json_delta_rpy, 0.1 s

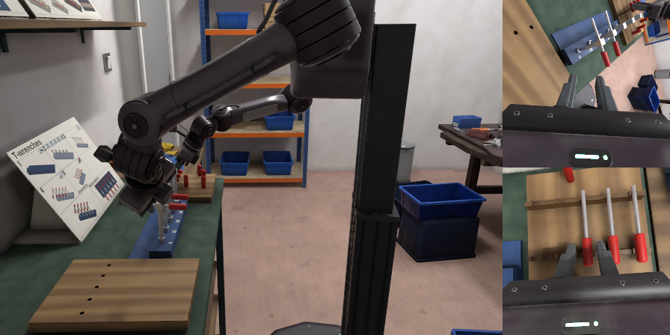R 562 -175 66, 56 10 -82, 17 -98 0, 30. L 396 366 218, 22 -69 -69, -40 -71 58, 27. Base. Camera 71 1086 568, 15 -93 -34, -99 -16 -1

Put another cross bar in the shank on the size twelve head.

{"right": {"position": {"x": 3.9, "y": -0.1, "z": -4.5}}}
